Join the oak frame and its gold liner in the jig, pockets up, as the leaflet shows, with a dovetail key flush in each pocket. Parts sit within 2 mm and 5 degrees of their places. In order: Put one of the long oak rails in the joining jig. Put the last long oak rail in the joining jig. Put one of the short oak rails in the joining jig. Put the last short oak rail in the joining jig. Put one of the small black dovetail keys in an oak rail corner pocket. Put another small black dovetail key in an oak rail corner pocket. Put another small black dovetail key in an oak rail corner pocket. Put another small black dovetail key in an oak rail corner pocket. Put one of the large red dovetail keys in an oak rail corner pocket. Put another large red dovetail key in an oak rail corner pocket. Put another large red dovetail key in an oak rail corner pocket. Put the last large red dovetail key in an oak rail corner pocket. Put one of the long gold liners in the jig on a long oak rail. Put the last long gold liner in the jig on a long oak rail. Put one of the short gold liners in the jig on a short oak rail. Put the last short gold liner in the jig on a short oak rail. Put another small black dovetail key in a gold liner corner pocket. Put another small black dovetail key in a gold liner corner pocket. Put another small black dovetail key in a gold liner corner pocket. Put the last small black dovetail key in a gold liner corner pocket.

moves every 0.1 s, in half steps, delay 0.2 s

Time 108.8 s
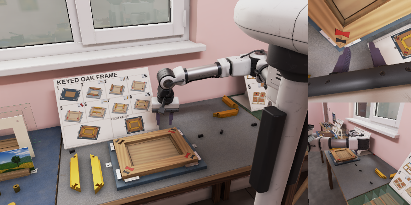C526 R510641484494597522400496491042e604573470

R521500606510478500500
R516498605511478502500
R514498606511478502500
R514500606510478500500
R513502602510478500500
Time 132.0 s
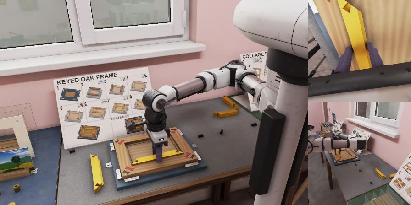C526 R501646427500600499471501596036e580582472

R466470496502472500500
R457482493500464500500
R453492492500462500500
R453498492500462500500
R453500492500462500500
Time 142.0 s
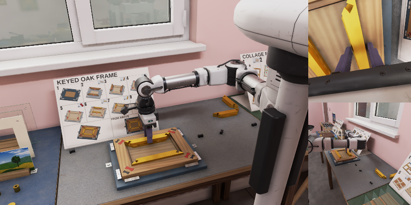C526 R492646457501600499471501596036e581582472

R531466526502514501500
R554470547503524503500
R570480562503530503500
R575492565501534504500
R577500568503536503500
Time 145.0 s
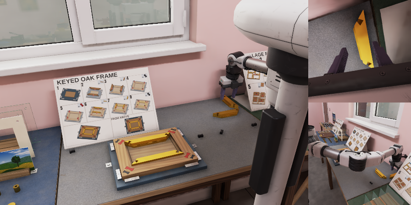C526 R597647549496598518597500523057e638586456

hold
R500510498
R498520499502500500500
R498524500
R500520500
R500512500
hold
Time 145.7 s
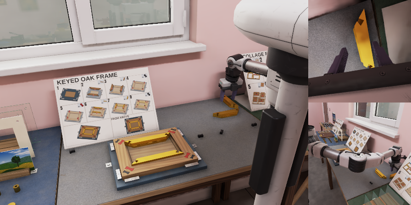C526 R596651549496598519597500523057e638588456

hold
R500500500500500500460
R500500500500500500460
R500500500500500500460
hold
R500500500500500500460
R500500500500500500460
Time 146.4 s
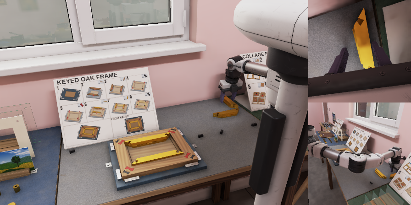C526 R596652549496598519597500523040e638588456

hold
hold
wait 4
R500486500
R500468498
R494442493
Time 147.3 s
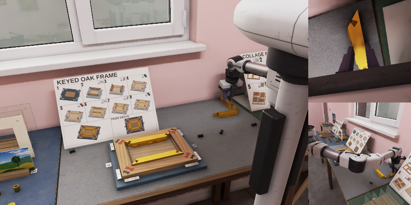C526 R596651549496598519597500523025e638587456

R488428482
R468440458
R450468434498498500500
R439488422
R438496418e519502485
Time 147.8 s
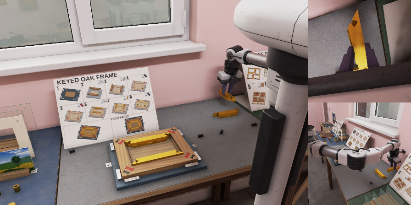C526 R590637541496598519597500524025e642580453

R435500416e517506486
R433502417500498500500
R433502417
R433502415498498500500
R433502415
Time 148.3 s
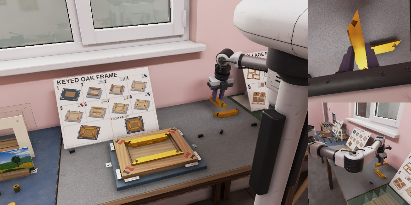C526 R572636519496598520597499525025e646580450

R433502417
R433500417
R433500415498498500500
R433500415
R433500417500498500500e467504526
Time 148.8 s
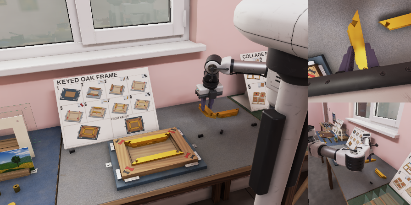C526 R554636496495598519597500526025e643579453

R435500416e460504530
R433500417e452502532
R433500417498498500500e444498534
R433502417e436502533
R435500416
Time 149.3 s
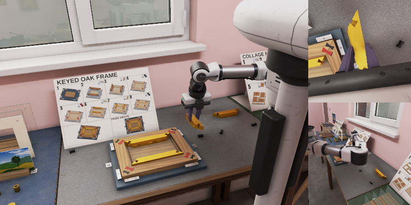C526 R537636474495598519596500527025e631579461

R436500418500498500500
R439504424
R445508431
R460514452
R477516472
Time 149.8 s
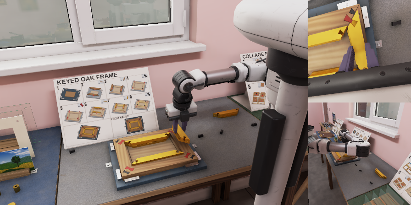C526 R520637453495598519596499528025e610579469

R491510488
hold
R500500500
hold
R500502500
R500508500500498502500
R498512500
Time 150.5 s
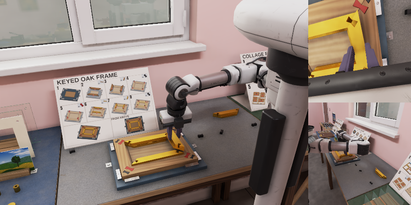C526 R517639449495598519596500528025e605580470

R498510499
R496508499
R496510499
R498514500
R500516500
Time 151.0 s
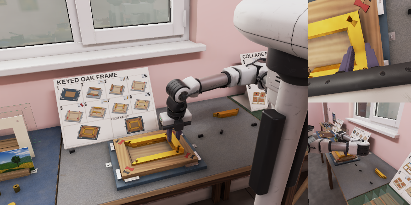C526 R516642449494598519596500529025e605582470

R502514500
R502510500
R502508500
hold
hold
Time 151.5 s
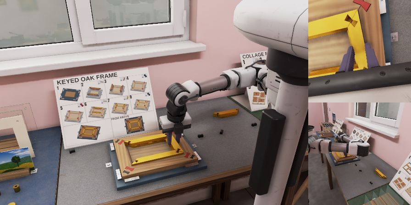C526 R517645448494598519596500529025e605584470

R500502500500500500511
hold
hold
hold
hold
hold
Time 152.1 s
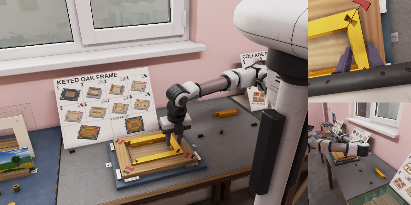C526 R517646448494598519596500529036e605584470

R503484503500502500500
R508468508498504500500
R526466525498516500503
R544472541496528501500
R555482553495534503500e571502479
R560492556495536503500e572508475
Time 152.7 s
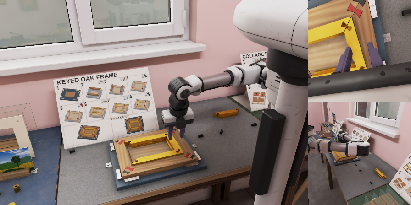C526 R522639454495598518598501518036e612581469

R561500558496538501500e564510475
R561502560496538501500
R563502559494538501500
R563500559495538503500
R561500560497538503500
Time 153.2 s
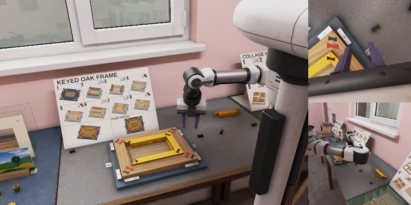C526 R538639469499599514598504483039e630583461

R561500558496540501500
R563500557496540501500
R563500559494538501500
R563500559495538503500
R561500560497538503500
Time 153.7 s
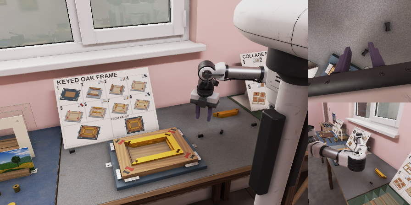C526 R555639485501600509586504448039e642584454

R561500558496538501500
R561500558496538501500
R561500560497538503500e515508486
R561500560497538503500e508506492
R561502558494538501500e505506495
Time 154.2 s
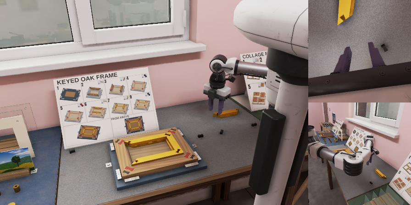C526 R572639501501600504562503421039e647585449

R558504556494538501500
R556518555497536503500
R551532550499532502500
R534538533498522500500
R514536515
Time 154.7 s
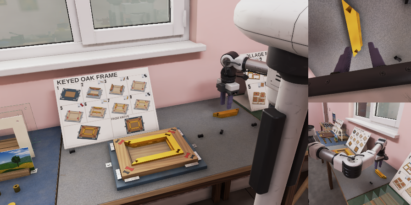C526 R587643516500600499532499405039e648587448

R503522505
R500506502502500500500
hold
R500500498
hold
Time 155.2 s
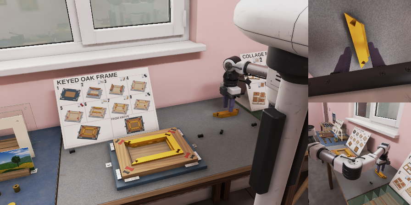C526 R589648518500600499528499404039e647589448

R500510500
R500518500
R500522498
R500520498
R500512500
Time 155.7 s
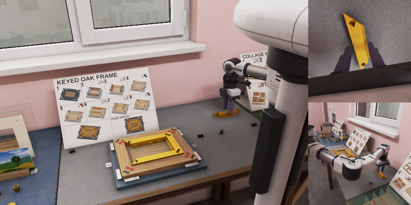C526 R589651518500600499528499404039e647591448

hold
hold
R500498500500502500461
hold
R500500500
hold
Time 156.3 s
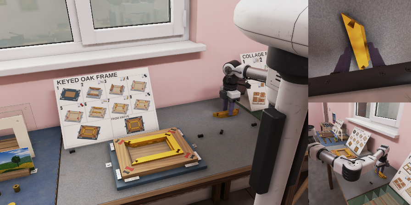C526 R589652517500600499527499404039e647592448

hold
hold
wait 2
R500486500
R498466500500498500500
R493442496500496500500
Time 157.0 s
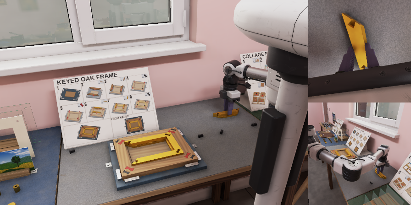C526 R589652517500600499527499404025e647591448

R483428488500494500500
R460442470500484500500
R436470453498474500500
R424488446500470500500
R419496443500468500500
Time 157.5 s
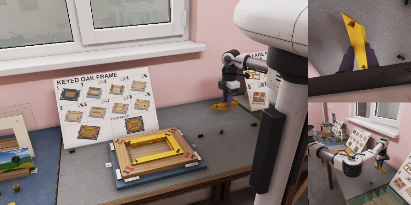C526 R583638513500600499536500407025e647584449

R416500439498466500500e474510520
R411502436498466500500
R411502436500466500500
R411500436500466500500
R411500436498464500500
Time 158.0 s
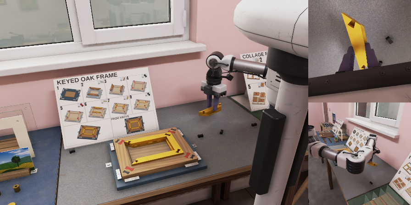C526 R560637497500600499563499422025e639585455

R411500436498464500500
R411500436500466500500
R411500436500466500500
R411500436500464500500e427504531
R411500436500464500500e422506528
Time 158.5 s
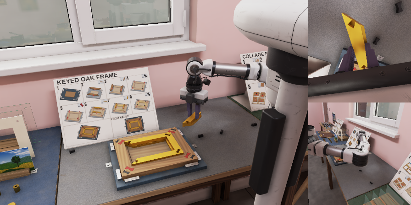C526 R536637480501600499584499446025e623584464

R411500436498466500500e418502525
R410498439498466500500e415498522
R411500436500464502500e405502516
R411498436500464502500
R411500436500466500500
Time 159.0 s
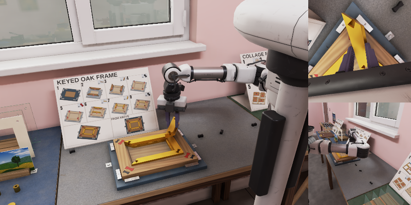C526 R512637463501600499597499477025e600584471

R411500436500466500500
R414500438500466502500
R419500441499468502500
R424504446498470500500
R429508451500472500500
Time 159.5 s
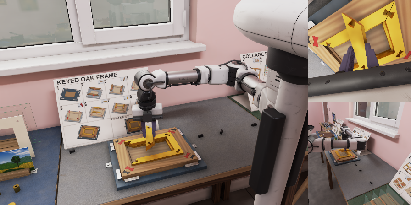C526 R489637446501600499600499509025e573583471

R449512465500480502500
R470514478500488502500
R488510491
hold
hold
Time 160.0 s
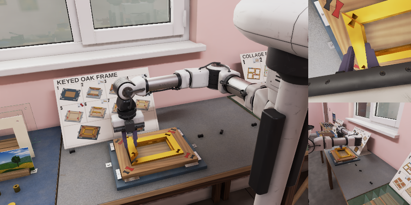C526 R475640436501600499596499528025e560583468

R500500500
R500502500
R500508500
R500514500500498502500
R502512501e502514500
R504508501
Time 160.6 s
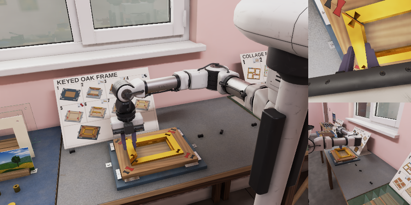C526 R475641436500600499596500528025e560584468

R504510501
R502514501
R500514500
R500512500
R498512499
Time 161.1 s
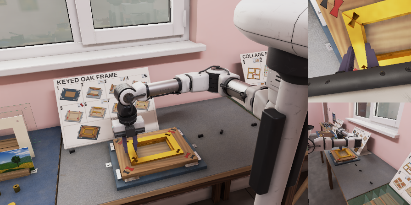C526 R476645436500600499596500529025e561587468

R498508500
R500504500
hold
hold
R500502500500500500511
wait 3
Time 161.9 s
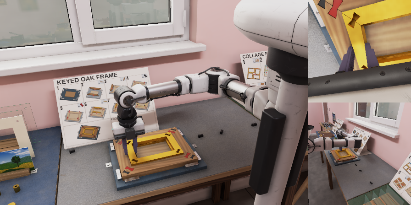C526 R475646436500600499596500529025e561588468

hold
hold
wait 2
R504484501
R513470505500496500496
R541466517500490500500
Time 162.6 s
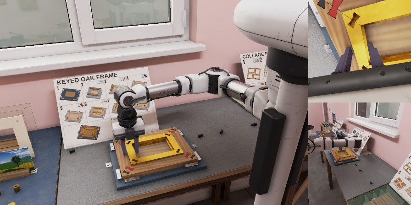C526 R476645436500600499596500529036e561587468

R571472531500482500500
R589482539500478500500
R596492541500476498500
R600498542500474498500
R603502544500474498500e615506500
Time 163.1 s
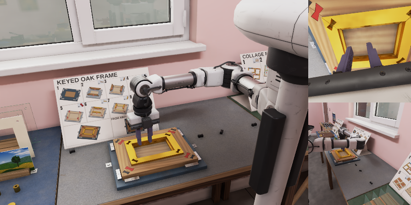C526 R494639444500600499590501544032e581584472

R603502546502474500500e615506492
R603500546502474500500e615504484
R605500543500474498500
R603500544500474498500
R603500546500474498500
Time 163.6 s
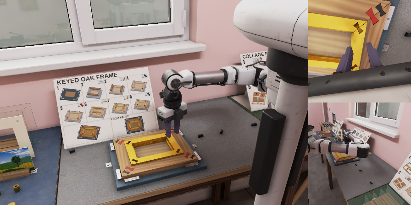C526 R522639456499600500576501564032e612585468

R603500546500474498500
R605500543500474498500
R605500543500474498500
R603502544500474500500e583502440
R601508544500474500500e578508437
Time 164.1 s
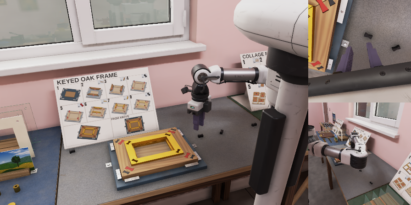C526 R550639468500600499559501581032e640583455

R591524540500476500500e561512443
R578540533500480498500e546516452
R548546522500488498500
R521538510502494500500
R505522503502498500500
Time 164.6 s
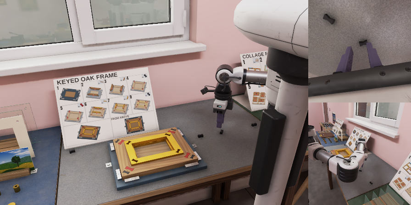C526 R571646477500600499542501591032e655587441

hold
hold
hold
R500508500
R498516500
R498520500
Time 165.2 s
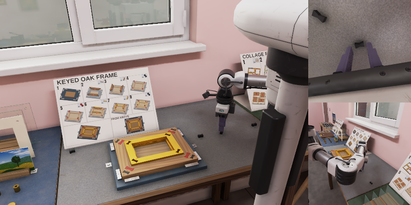C526 R572650478500600500541500591032e655589441

R498518500
R500510500
hold
hold
R500500500500500500468
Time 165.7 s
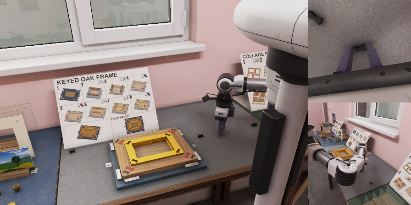C526 R571653478500600500541500591032e655590441

hold
hold
hold
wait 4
R500486500
R500470498
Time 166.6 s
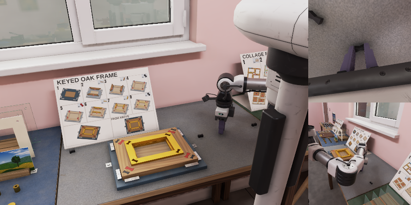C526 R571653478500600500541500591021e655590441

R495446495
R487430489
R464442469
R439466450498502500500
R426486439e457500543
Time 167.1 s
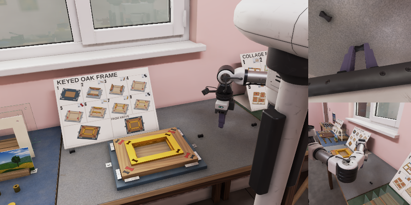C526 R569641476500600500541500591021e654583443

R423496436500504500500e447506547
R423500436500504500500e440508549
R421500434
R421502434500502500500
R421502434500504500500
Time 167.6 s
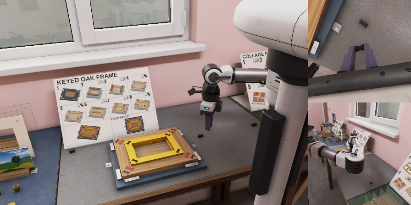C526 R550638459500600500544500590021e638583456

R423500436
R426500437499502502500
R429502441500504502500
R436504447
R452506462
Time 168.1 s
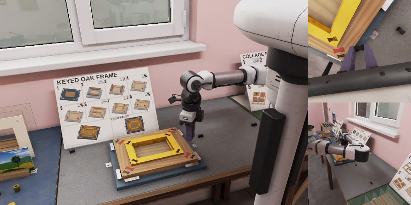C526 R529638442500600499546500589021e614583468

R472508476e459512508
R487506487498502500500
hold
hold
hold
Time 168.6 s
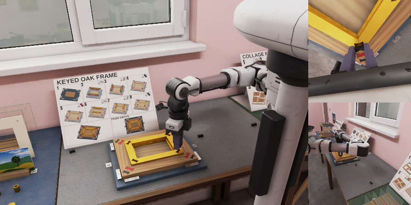C526 R520640434500600499548500588021e604584470

R500508502
R500516500500498502500
R500518500
R500514500
R500510500
